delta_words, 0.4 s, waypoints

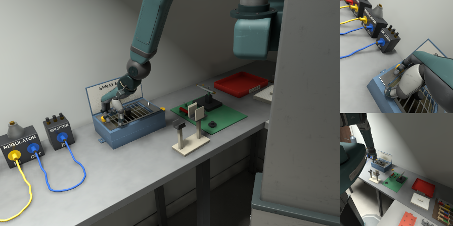R -235 499 849, -7 99 -10, -86 -1 52, 25, tips 15 17 124, 16 71 124, 7 44 74. Camera 590, -3 49 87, 100 7 0

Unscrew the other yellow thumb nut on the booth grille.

R right 1 down 1 away 23 cw 1 open 2t500500500i499504501m500500500
